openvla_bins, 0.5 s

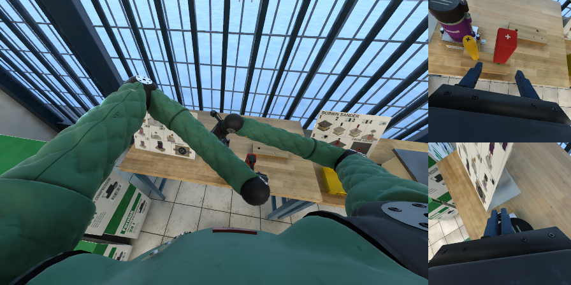R -31 -39 790, -55 21 80, 49 -69 52, 8. L 159 134 643, 16 -6 98, 97 19 -15, 72. Base. Head -8 52. Camera 799, 0 -61 -79

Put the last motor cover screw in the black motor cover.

128 129 128 128 128 128 53 128 128 128 128 128 128 168 128 128 128 128 128
